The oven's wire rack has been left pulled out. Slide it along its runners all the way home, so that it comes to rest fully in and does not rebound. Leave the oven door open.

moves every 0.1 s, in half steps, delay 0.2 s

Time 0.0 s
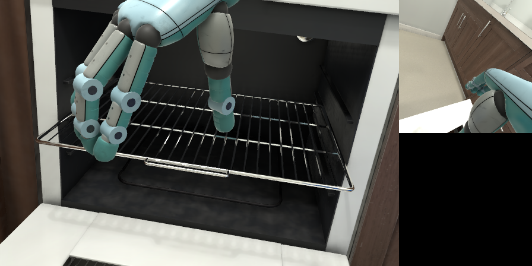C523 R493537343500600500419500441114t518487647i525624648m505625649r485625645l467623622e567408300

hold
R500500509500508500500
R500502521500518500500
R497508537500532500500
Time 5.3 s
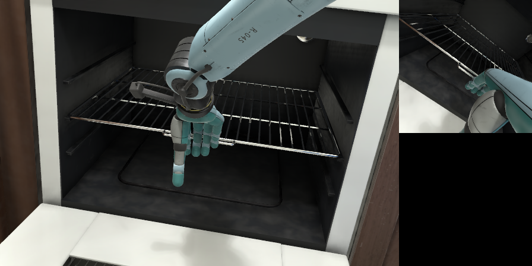C523 R498596440500600500514500599114t518487647i525624648m505625649r485625645l467623622e550480334

R501498507
R502498513
R501498514
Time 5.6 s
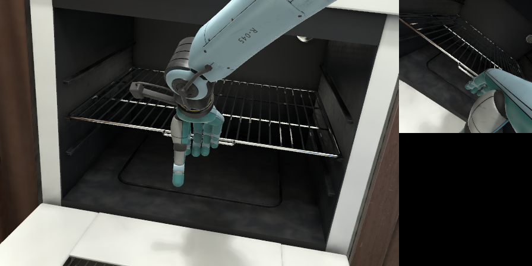C523 R498596441500600500514500599114t518487647i525624648m505625649r485625645l467623622e550480334

R503498515
R503498515
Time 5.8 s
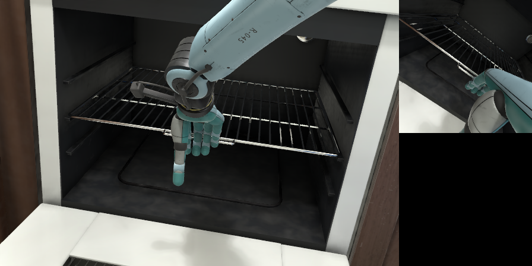C523 R498596442500600500514500599114t518487647i525624648m505625649r485625645l467623622e550481335

R503498515
R500500500m500509498
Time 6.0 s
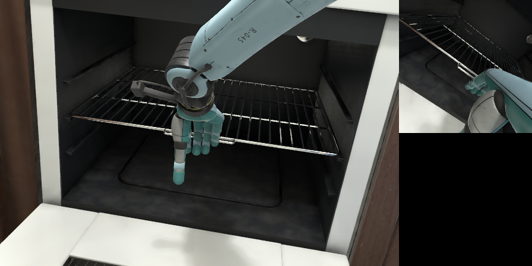C523 R498596443500600501514500599114t518487647i525624648m504621650r485625645l467623622e550481335

Rm501512497
Rm501514497
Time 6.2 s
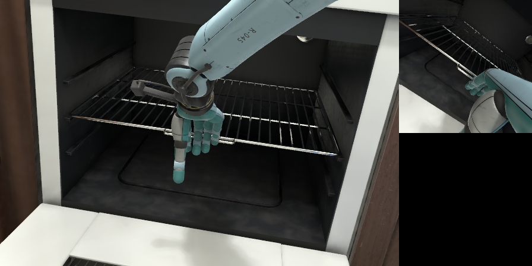C523 R498596443500600501515499599114t518487647i525624648m504619650r485625645l467623622e550481335

hold
Rm500511497
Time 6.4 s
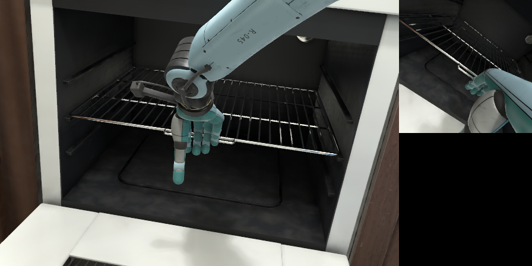C523 R498596443500600501515499599114t518487647i525624648m505622650r485625645l467623622e550481335

R501498503m500512497
hold
R500496491
R497496473
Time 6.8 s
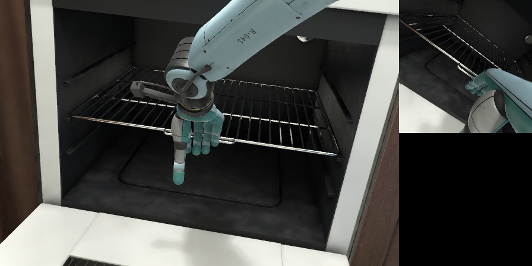C523 R498596442500600501515499599114t518487647i525624648m505623649r485625645l467623622e550481335

R492490445m500511497
R487484417m500505498
